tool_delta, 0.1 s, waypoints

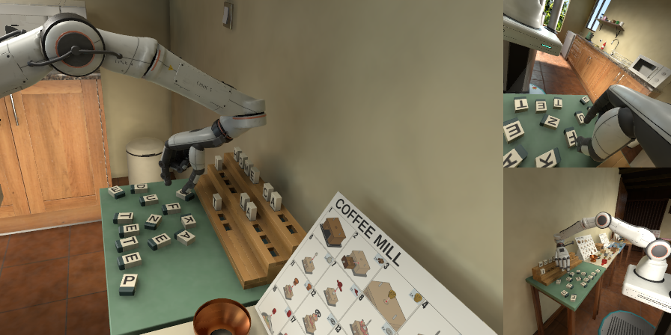R -166 531 906, -21 98 -5, -91 -17 36, 19, tips 22 37 177, 22 93 178, 9 61 104, -14 57 93, -30 56 84. Base. Camera 620, 4 46 89, 100 -8 0

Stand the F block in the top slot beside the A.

R496496504498506519498t500500500i499502501m500500501r500500500l501500501 B500500500
